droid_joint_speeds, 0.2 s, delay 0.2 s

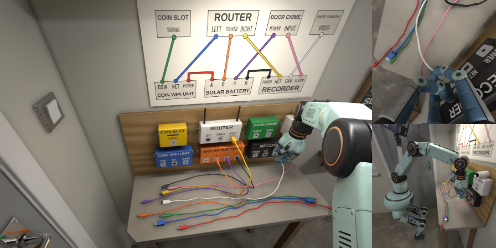R joints 29 36 68 9 65 -34, 526 -287 882, 4 2 -100, 100 3 4, 12, tips 0 28 100, 6 3 145, -6 4 145. Torso joints 159. Base. Head -8 34. Camera 69 198 1428, 82 -11 -56, -13 -99 0

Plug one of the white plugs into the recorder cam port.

[-0.07, 0.04, -0.02, -0.17, -0.09, 0.21, 0.85, 0.000, 0.000, 0.000, 0.000, 0.000, 0.000, 0.000, 0.000, 0.000, 0.000, 0.000, 0.000, 0.00, 0.00, 0.00]
